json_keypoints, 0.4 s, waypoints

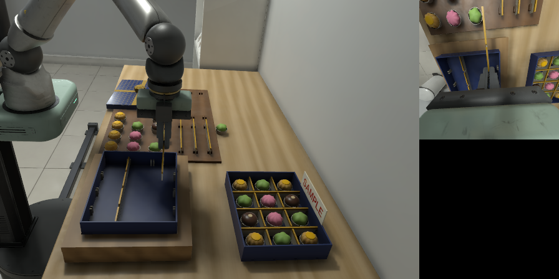R 475 -384 120, 0 0 -100, 100 0 0, 2. Base. Camera 489 -1022 528, 12 84 -52, 99 -9 8
{"arm": {"points": [475.6, -384.5, 240.3, 464.4, -384.4, 120.3, 486.4, -384.5, 120.3]}, "base": [0.0, 0.0, 0.000]}

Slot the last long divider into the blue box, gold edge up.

{"arm": {"points": [452.5, -464.1, 228.4, 442.5, -464.5, 108.4, 462.5, -464.5, 108.4]}}
